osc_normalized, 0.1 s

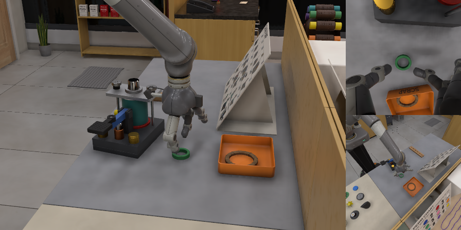R 689 155 49, 1 5 -100, 26 96 5, 52, tips 0 -41 168, 30 124 157, 0 34 161, -30 125 157. Base. Camera 812 -893 625, -12 90 -42, 99 13 -2

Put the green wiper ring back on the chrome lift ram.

[0.000, 0.000, 0.000, 0.000, 0.000, 0.000, 0.41, 0.000, -0.009, 0.038, 0.000, -0.019, 0.019, 0.000, -0.020, -0.009, 0.000, -0.018, 0.018, 0.000, 0.000, 0.000]
